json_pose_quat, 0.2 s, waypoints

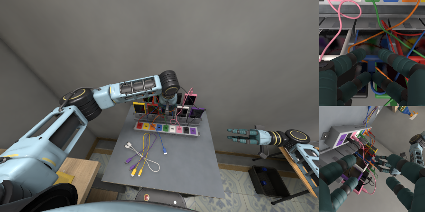R 408 -309 150, 9 97 -21, -58 22 78, 41, tips 19 -29 131, 19 29 131, -19 29 131, -19 -29 131. L 533 13 186, 37 0 -93, -1 100 -1, 15, tips 19 16 131, 19 -16 131, -19 -8 128, -19 8 128. Base. Camera 127 8 623, 66 9 -74, 13 -99 0
{"right": {"position": [0.408, -0.309, 0.150], "rotation": [0.226, -0.211, 0.747, 0.588], "gripper": 0.041, "thumb": [0.019, -0.029, 0.131], "index": [0.019, 0.029, 0.131], "middle": [-0.019, 0.029, 0.131], "ring": [-0.019, -0.029, 0.131]}, "left": {"position": [0.533, 0.013, 0.186], "rotation": [0.187, -0.004, 0.982, -0.002], "gripper": 0.015, "thumb": [0.019, 0.016, 0.131], "index": [0.019, -0.016, 0.131], "middle": [-0.019, -0.008, 0.128], "ring": [-0.019, 0.008, 0.128]}, "base": [0.000, 0.000, 0.000]}

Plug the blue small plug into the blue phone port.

{"right": {"position": [0.410, -0.310, 0.150], "rotation": [0.226, -0.211, 0.748, 0.588]}, "left": {"position": [0.533, 0.013, 0.187], "rotation": [0.186, -0.004, 0.983, -0.002], "gripper": 0.020, "thumb": [0.019, 0.018, 0.131], "index": [0.019, -0.018, 0.131], "middle": [-0.019, -0.023, 0.132], "ring": [-0.019, 0.023, 0.132]}}
